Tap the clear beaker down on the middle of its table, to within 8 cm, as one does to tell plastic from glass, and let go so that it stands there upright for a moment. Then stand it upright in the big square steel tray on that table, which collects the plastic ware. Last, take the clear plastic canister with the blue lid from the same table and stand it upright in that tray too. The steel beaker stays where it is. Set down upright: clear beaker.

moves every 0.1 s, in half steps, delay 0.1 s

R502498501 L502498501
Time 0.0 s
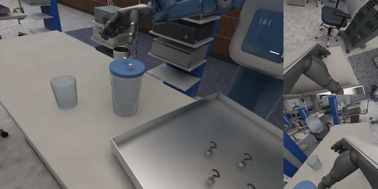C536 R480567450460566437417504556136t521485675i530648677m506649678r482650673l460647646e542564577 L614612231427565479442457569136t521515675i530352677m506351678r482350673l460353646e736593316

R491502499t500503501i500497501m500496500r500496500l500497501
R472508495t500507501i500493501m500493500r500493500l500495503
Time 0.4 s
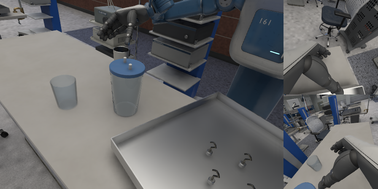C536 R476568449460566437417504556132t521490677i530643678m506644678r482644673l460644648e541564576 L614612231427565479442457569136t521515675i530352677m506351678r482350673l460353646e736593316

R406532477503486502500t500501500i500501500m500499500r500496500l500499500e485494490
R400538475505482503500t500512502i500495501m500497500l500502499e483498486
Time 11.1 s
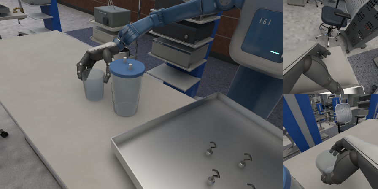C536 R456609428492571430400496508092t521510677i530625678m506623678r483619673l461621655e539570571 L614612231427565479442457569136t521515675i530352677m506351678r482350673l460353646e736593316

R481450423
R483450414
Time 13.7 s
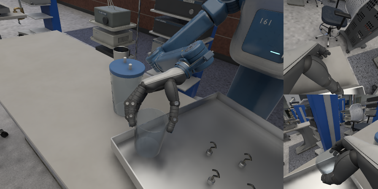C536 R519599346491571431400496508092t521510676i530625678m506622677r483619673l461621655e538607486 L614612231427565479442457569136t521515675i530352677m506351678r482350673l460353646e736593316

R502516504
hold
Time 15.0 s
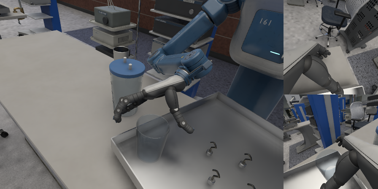C536 R520605346492571430400496508136t522449651i530684647m506681652r483685644l458673624e539609489 L614612231427565479442457569136t521515675i530352677m506351678r482350673l460353646e736593316

R499488504t500503501i500497503m500498504r500496504l501496505
R500468510t500508505i500494507m500491510r500492509l503490511
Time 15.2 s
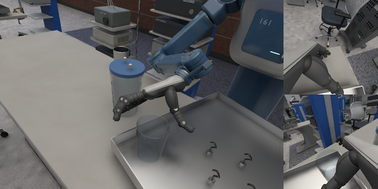C536 R520604346492571430400496508136t521449650i530684648m506684650r482685644l457675622e539609489 L614612231427565479442457569136t521515675i530352677m506351678r482350673l460353646e736593316

R500444517t500509510i500491510m500488512r500489511l503488512
R499422526t500511510i500489511m500488510r500489511l501491508e475472487
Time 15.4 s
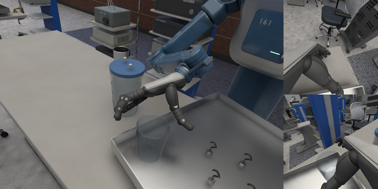C536 R520601347492571430400496507136t521454653i530680652m506678657r483680650l460667630e539608488 L614612231427565479442457569136t521515675i530352677m506351678r482350673l460353646e736593316

R497406535500498500500t500511508i500489510m500489509r500489510l500494505e467464491
R493398544t500511507i500489510m500489509r500489509l499495504e462462498
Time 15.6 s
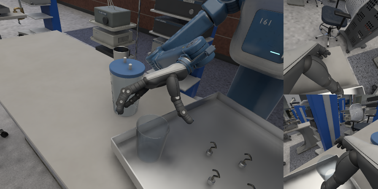C536 R520590351492571430400496507136t521462661i530671661m506668665r483671659l461657639e535604487 L614612231427565479442457569136t521515675i530352677m506351678r482350673l460353646e736593316

R489398554500496497500t500508505i500489509m500490508r500489508e463462508
R482400563498494496500i500489508m500495504r500494504e462462522
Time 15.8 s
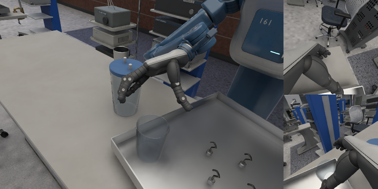C536 R519579356493571429400497506136t521469666i530665667m506662671r483664664l461654641e531600488 L614612231427565479442457569136t521515675i530352677m506351678r482350673l460353646e736593316

R477408574497492498500t500502502i500494504m500496503r500495503e464462543
R473420584497490498500t500502501i500496502m500498501e469466561
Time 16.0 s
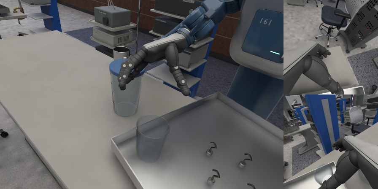C536 R517572361495570429400498505136t521470667i530660671m506660672r483661666l460653642e529598490 L614612231427565479442457569136t521515675i530352677m506351678r482350673l460353646e736593316

R468430593497490498500t500503502e473468579
R464444599497492498500i500498501e481470597
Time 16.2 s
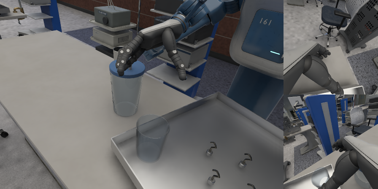C536 R514563371499569428400499501136t521472668i530658671m506658673r483659667l460653642e525593500 L614612231427565479442457569136t521515675i530352677m506351678r482350673l460353646e736593316

R460458604495492497500t500501499i500496501m500498500e492472615
R458472610495492497500t500499499i500500501m500501500e505474631
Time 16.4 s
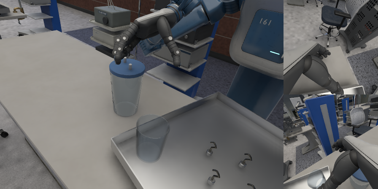C536 R510558382501568426400500498136t521474669i530656672m506657673r483659667l460653642e523590512 L614612231427565479442457569136t521515675i530352677m506351678r482350673l460353646e736593316

R458486610495492497500t500503501i500501500m500499500
R458494608497494498500t500509504i500498501m500498501
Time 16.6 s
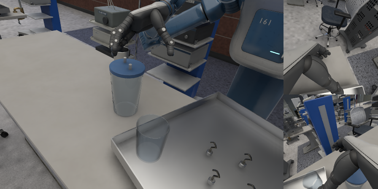C536 R507556390504567426400501496136t521473668i530656672m506658673r483659667l460653642e524589519 L614612231427565479442457569136t521515675i530352677m506351678r482350673l460353646e736593316

R461502600497494498500t500501501i500500499m500501500
R467508592497494498500t500498500i500501499m500501500
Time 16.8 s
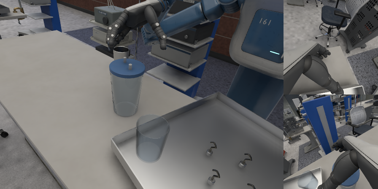C536 R502556403507565425400502492136t521479671i530655673m506656673r483659667l460653642e529585541 L614612231427565479442457569136t521515675i530352677m506351678r482350673l460353646e736593316

R470512584497494498500e558516581
R472516581498496499500t500499500e563538552
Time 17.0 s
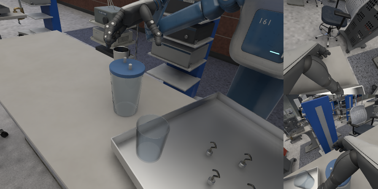C536 R500557410509565424401502490136t521476670i530657672m506658673r483659667l460653642e532584547 L614612231427565479442457569136t521515675i530352677m506351678r482350673l460353646e736593316

R472522578498496499500e565536546
R472526581498496499500
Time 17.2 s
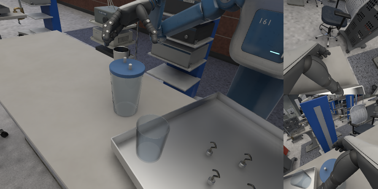C536 R497558418510564424401502488136t521475670i530657672m506658673r483659667l460653642e538588554 L614612231427565479442457569136t521515675i530352677m506351678r482350673l460353646e736593316

R473532584
R473540586498498499500
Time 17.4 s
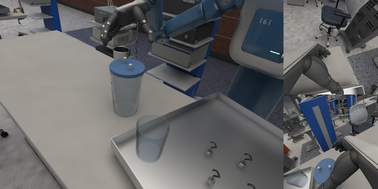C536 R494561426512563423401503487136t521476670i530657672m506658673r483659667l460653642e546590560 L613612231427565479442457569136t521515675i530352677m506351678r482350673l460353646e736593316

R477544574
R486544544
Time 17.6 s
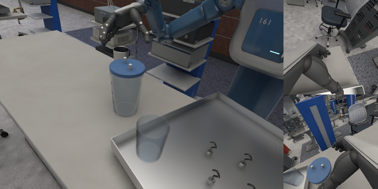C536 R491565435513562423401503486136t521476670i530657672m506658673r483659667l460653642e554594565 L614612231427565479442457569136t521515675i530352677m506351678r482350673l460353646e736593316

R494536515501500498500
R499520502
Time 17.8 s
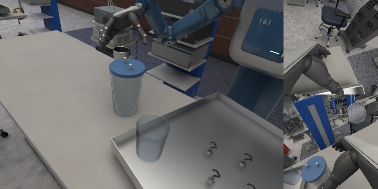C536 R489571439513562423401503486136t521476670i530657672m506658673r483659667l460653642e561597568 L614612231427565479442457569136t521515675i530352677m506351678r482350673l460353646e736593316

hold
hold
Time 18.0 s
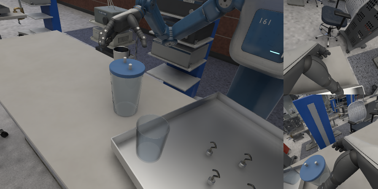C536 R489572439513562423401503486136t521476670i530657672m506658673r483659667l460653642e562598568 L613612231427565479442457569136t521515675i530352677m506351678r482350673l460353646e736593316

hold
hold
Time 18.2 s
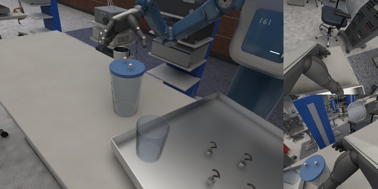C536 R489571439513562423401503486136t521476670i530657672m506658673r483659667l460653642e562597568 L613612231427565479442457569136t521515675i530352677m506351678r482350673l460353646e736593316

hold
R503498500
hold
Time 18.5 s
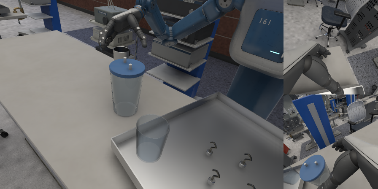C536 R489571439513563423401503486136t521476670i530657672m506658673r483659667l460653642e562597568 L614612231427565479442457569136t521515675i530352677m506351678r482350673l460353646e736593316

R503498500
hold
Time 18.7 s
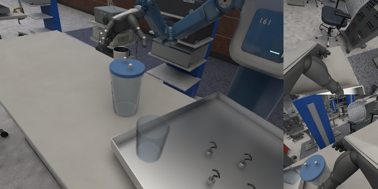C536 R489571438513563423401503486136t521476670i530657672m506658673r483659667l460653642e561597568 L614612231427565479442457569136t521515675i530352677m506351678r482350673l460353646e736593316

hold
R503510490
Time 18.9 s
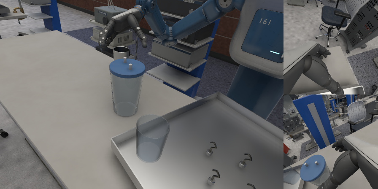C536 R489571438513563423401503486136t521476670i530657672m506658673r483659667l460653642e561597568 L614612231427565479442457569136t521515675i530352677m506351678r482350673l460353646e736593316

R506526475
R510544458
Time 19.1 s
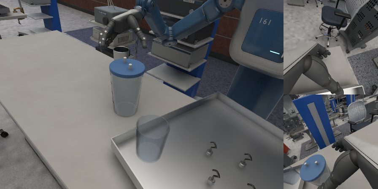C536 R490574436513563423401503486136t521476670i530657672m506658673r483659667l460653642e561598566 L614612231427565479442457569136t521515675i530352677m506351678r482350673l460353646e736593316

R513554448
R513560440
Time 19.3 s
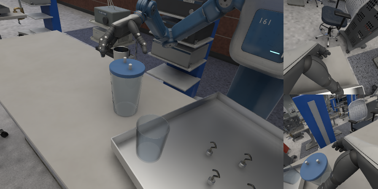C536 R490578432514563423401504486136t521476670i530657672m506658673r483659667l460653642e561599565 L614612231427565479442457569136t521515675i530352677m506351678r482350673l460353646e736593316

R513562440t500502501m500498501r500499501l500493505
R512558445t500505503i500497502m500495503r500496503l500491506
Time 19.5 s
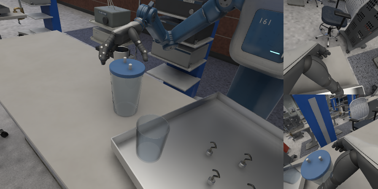C536 R491585426514563423401504485136t521476670i530657672m506658673r483659667l460653642e562603562 L614612231427565479442457569136t521515675i530352677m506351678r482350673l460353646e736593316

R512550452t500505503m500495503
R508538464t500505503i500496503m500495503r500495503l500496502
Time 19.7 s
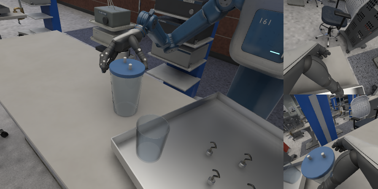C536 R493591420514563423401504485136t521478672i530656673m506654675r483657669l461645647e563606558 L614612231427565479442457569136t521515675i530352677m506351678r482350673l460353646e736593316

R506526477t500505502i500496502m500495502r500495503l500499500
R503512490t500505502i500495503m500495502r500495502l500501500
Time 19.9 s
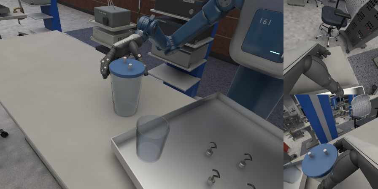C536 R493595416514563423401504486136t521482674i530653675m506651677r483653671l461643648e564610554 L614612231427565479442457569136t521515675i530352677m506351678r482350673l460353646e736593316

Rt500505502i500495503m500495501r500495501l500503499
Ri500495502m500495500r500495501
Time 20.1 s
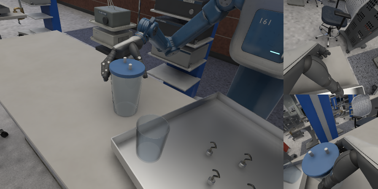C536 R493596415513563423401504486136t521485675i530650676m506647678r483650672l460645647e564610553 L614612231427565479442457569136t521515675i530352677m506351678r482350673l460353646e736593316

Ri500494502m500496500r499495500l500499500
Rt500498500i500495501m500495500r499494500l500497501
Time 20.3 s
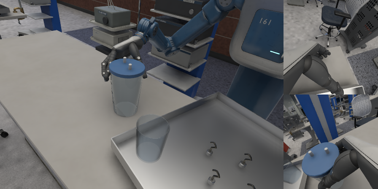C536 R493596415513563423401504486136t521486676i530644678m506644678r483646673l461643648e564610553 L614612231427565479442457569136t521515675i530352677m506351678r482350673l460353646e736593316

Ri500503499m500495500r500495500l500496502
Rm500495500r500494500l499497502
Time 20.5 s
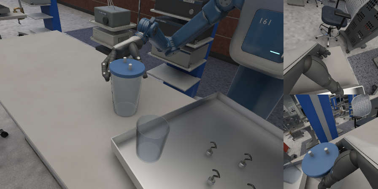C536 R493596415513563423401504486136t521481674i530642679m506641678r482642672l462638651e564610553 L614612231427565479442457569136t521515675i530352677m506351678r482350673l460353646e736593316

Rm500495500r500494500l499496502
Rm500495500r500495500l499495502
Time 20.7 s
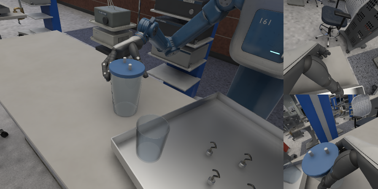C536 R493596415513563423401504486136t521482674i530645678m506639678r482640672l461637651e564610553 L614612231427565479442457569136t521515675i530352677m506351678r482350673l460353646e736593316

Rm500495500r500494500l500497501
Rm500495500r500494500l500498501
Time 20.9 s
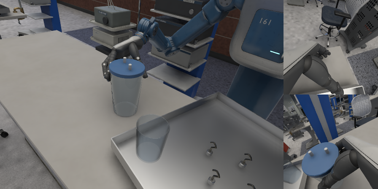C536 R493596415513563423401504486134t521485675i530645678m506635678r482635672l461632653e564610553 L614612231427565479442457569136t521515675i530352677m506351678r482350673l460353646e736593316

Rt500498500m500495500r500494500l500498501
Rm500495500r500494500l500494502
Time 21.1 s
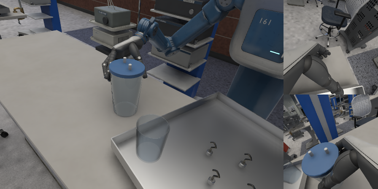C536 R493596415513563423401504486133t521484675i530645678m506633678r482632672l460633653e564610553 L614612231427565479442457569136t521515675i530352677m506351678r482350673l460353646e736593316

Rm500495500r500494500l500498501
Rt500514503i500499500m500499500r500505500l500506498
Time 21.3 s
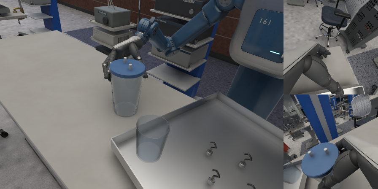C536 R493596415513563423401504486133t521483675i530644678m506630678r482627672l461628654e564610553 L614612231427565479442457569136t521515675i530352677m506351678r482350673l460353646e736593316

Rt500521505i500495501m500499500
Rt500525505i500493502m500497500
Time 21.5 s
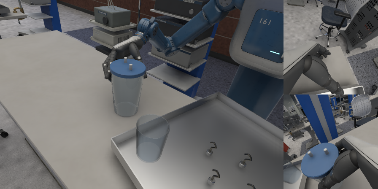C536 R493596415513563423401504486126t521488676i529641679m506630678r482630673l460633653e564610553 L614612231427565479442457569136t521515675i530352677m506351678r482350673l460353646e736593316

Rt500521504m500494500
R500498503m500493500
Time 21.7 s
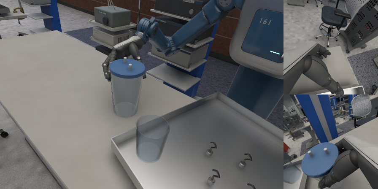C536 R493596415513563423401504486123t522491677i529640680m506631678r482634672l461633653e564610553 L614612231427565479442457569136t521515675i530352677m506351678r482350673l460353646e736593316

R499498504i500495501
Rt499517502m500491499
hold
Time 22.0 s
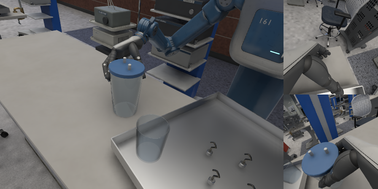C536 R493596415513563423401504486123t522492677i529640679m506632678r482634672l461634653e564610553 L614612231427565479442457569136t521515675i530352677m506351678r482350673l460353646e736593316

hold
hold
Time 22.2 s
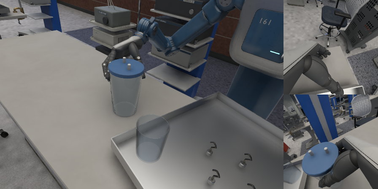C536 R493596416513563423401504486122t521493677i529640679m506632678r482634672l461634653e564610553 L614612231427565479442457569136t521515675i530352677m506351678r482350673l460353646e736593316

R504480501
R510458500
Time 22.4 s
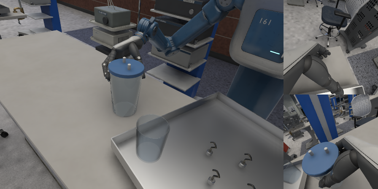C536 R493596416513563423401504486122t521493677i529640679m506632678r482634672l461634653e564610553 L614612231427565479442457569136t521515675i530352677m506351678r482350673l460353646e736593316

R523434492499496502500
R542422483500490500500
